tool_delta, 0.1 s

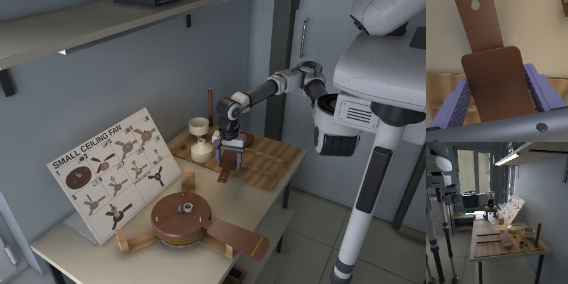R 42 713 941, 1 100 1, -96 0 29, 64. Base. Camera 1624, -1 55 84, 100 2 0

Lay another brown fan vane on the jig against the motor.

R560518488500500489491 B500500500
